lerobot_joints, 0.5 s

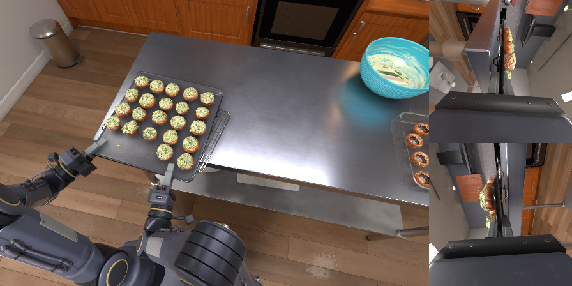R joints -68 42 6 127 68 -88 -122, 368 90 22, 100 7 0, 0 0 -100, 7. L joints -1 12 -62 126 -88 -89 121, 409 338 22, 86 -50 0, 0 0 100, 7. Torso joints 358. Camera 150 -94 676, 45 9 -89, 21 -98 0
{"right_j1.pos": -67.7, "right_j2.pos": 42.0, "right_j3.pos": 5.9, "right_j4.pos": 127.4, "right_j5.pos": 67.9, "right_j6.pos": -88.5, "right_j7.pos": -121.5, "right_grip.pos": 6, "left_j1.pos": -1.5, "left_j2.pos": 12.1, "left_j3.pos": -61.8, "left_j4.pos": 126.2, "left_j5.pos": -88.3, "left_j6.pos": -89.5, "left_j7.pos": 120.6, "left_grip.pos": 6, "t1.pos": 358.2}

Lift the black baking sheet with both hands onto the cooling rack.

{"right_j1.pos": -67.4, "right_j2.pos": 41.6, "right_j3.pos": 6.0, "right_j4.pos": 127.7, "right_j5.pos": 67.6, "right_j6.pos": -87.7, "right_j7.pos": -121.5, "right_grip.pos": 20, "left_j1.pos": -3.2, "left_j2.pos": 13.2, "left_j3.pos": -63.7, "left_j4.pos": 126.4, "left_j5.pos": -87.6, "left_j6.pos": -90.3, "left_j7.pos": 120.4, "left_grip.pos": 20, "t1.pos": 360.6}
